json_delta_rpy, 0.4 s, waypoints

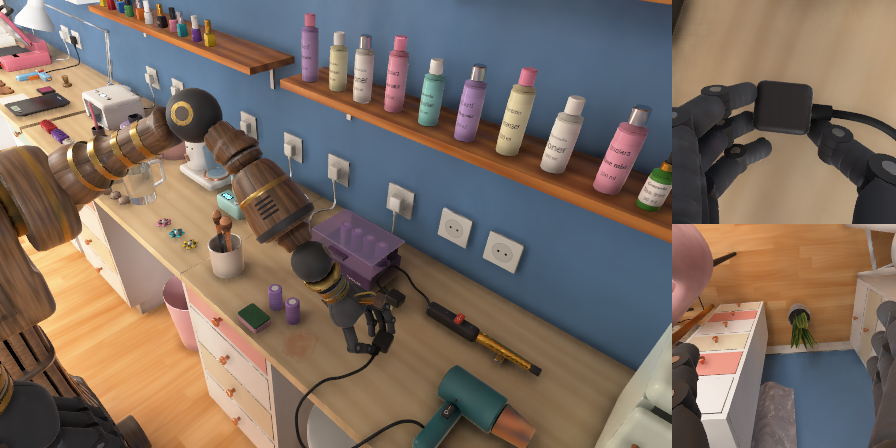R 666 29 319, 0 0 -100, 0 100 0, 126, tips 0 -75 145, 23 74 147, 0 74 147, -23 74 147. L 666 583 59, 48 33 -82, 27 -94 -22, 34, tips 0 25 144, 23 -27 146, 0 -27 146, -23 -16 144. Camera 1001 77 798, -54 60 -60, 73 69 3

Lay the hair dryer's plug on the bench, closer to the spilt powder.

{"right": {"position": {"x": 0.8, "y": 0.1, "z": -0.5}}, "left": {"position": {"x": 12.7, "y": -56.9, "z": -6.1}, "rotation": {"roll": -0.4, "pitch": -0.7, "yaw": -12.6}, "grip": 0.15, "thumb": {"thumb_x": 0.0, "thumb_y": -18.0, "thumb_z": -6.0}, "index": {"index_x": 0.0, "index_y": 15.0, "index_z": -4.0}, "middle": {"middle_x": 0.0, "middle_y": 15.0, "middle_z": -4.0}, "ring": {"ring_x": 0.0, "ring_y": 1.4, "ring_z": 0.0}}}
